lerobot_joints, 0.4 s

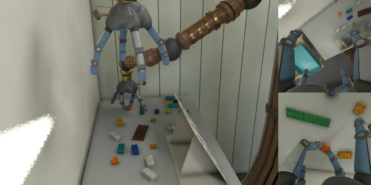R joints -5 62 102 74 115 72 64, 614 -617 62, 0 0 -100, 76 65 0, 25, tips 0 -22 178, 127 0 172, -1 23 178, -127 0 171. L joints 32 98 -83 82 97 -98 141, 773 152 551, 0 0 -100, 0 -100 0, 195, tips 0 110 179, 110 0 179, 0 -110 179, -110 0 179. Torso joints 485. Camera 964 912 769, -25 -90 -37, -96 28 -5
{"right_j1.pos": -4.9, "right_j2.pos": 62.5, "right_j3.pos": 101.7, "right_j4.pos": 74.0, "right_j5.pos": 114.9, "right_j6.pos": 72.2, "right_j7.pos": 63.5, "right_grip.pos": 13, "right_thumb_x.pos": 0.0, "right_thumb_y.pos": -22.2, "right_thumb_z.pos": 178.2, "right_index_x.pos": 126.9, "right_index_y.pos": 0.0, "right_index_z.pos": 172.1, "right_middle_x.pos": -0.7, "right_middle_y.pos": 22.5, "right_middle_z.pos": 178.4, "right_ring_x.pos": -126.9, "right_ring_y.pos": 0.0, "right_ring_z.pos": 171.2, "left_j1.pos": 32.3, "left_j2.pos": 98.3, "left_j3.pos": -82.6, "left_j4.pos": 82.0, "left_j5.pos": 97.1, "left_j6.pos": -98.3, "left_j7.pos": 140.8, "left_grip.pos": 100, "left_thumb_x.pos": 0.0, "left_thumb_y.pos": 109.7, "left_thumb_z.pos": 178.8, "left_index_x.pos": 109.8, "left_index_y.pos": 0.0, "left_index_z.pos": 178.8, "left_middle_x.pos": 0.0, "left_middle_y.pos": -109.7, "left_middle_z.pos": 178.9, "left_ring_x.pos": -109.8, "left_ring_y.pos": 0.0, "left_ring_z.pos": 178.8, "t1.pos": 484.8}

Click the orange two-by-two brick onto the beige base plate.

{"right_j1.pos": -9.6, "right_j2.pos": 60.6, "right_j3.pos": 104.1, "right_j4.pos": 89.1, "right_j5.pos": 120.3, "right_j6.pos": 77.2, "right_j7.pos": 45.4, "right_grip.pos": 5, "right_thumb_x.pos": 0.0, "right_thumb_y.pos": -1.5, "right_thumb_z.pos": 166.3, "right_index_x.pos": 125.3, "right_index_y.pos": 0.0, "right_index_z.pos": 173.3, "right_middle_x.pos": 0.0, "right_middle_y.pos": -5.8, "right_middle_z.pos": 160.3, "right_ring_x.pos": -116.6, "right_ring_y.pos": 0.0, "right_ring_z.pos": 176.1, "left_j1.pos": 32.3, "left_j2.pos": 98.3, "left_j3.pos": -82.6, "left_j4.pos": 82.0, "left_j5.pos": 97.1, "left_j6.pos": -98.3, "left_j7.pos": 140.8, "left_grip.pos": 100, "left_thumb_x.pos": 0.0, "left_thumb_y.pos": 109.7, "left_thumb_z.pos": 178.8, "left_index_x.pos": 109.8, "left_index_y.pos": 0.0, "left_index_z.pos": 178.8, "left_middle_x.pos": 0.0, "left_middle_y.pos": -109.7, "left_middle_z.pos": 178.9, "left_ring_x.pos": -109.8, "left_ring_y.pos": 0.0, "left_ring_z.pos": 178.8, "t1.pos": 484.8}
